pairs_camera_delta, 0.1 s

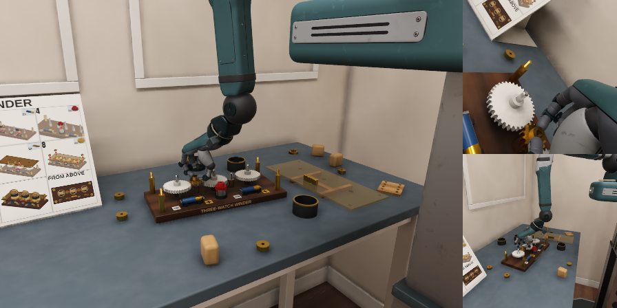R -91 67 867, -4 93 35, -81 -24 53, 5, tips 18 33 106, 19 60 108, 6 45 63. Base. Camera 385, 1 -95 -31

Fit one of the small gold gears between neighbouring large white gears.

position x=+0 y=+4 z=+1 grip=-5 thumb thumb_x=+0 thumb_y=+4 thumb_z=-2 index index_x=+1 index_y=-7 index_z=-4 middle middle_x=+0 middle_y=+0 middle_z=+0 | base forward=+0 left=+0 turn_left=+0.0
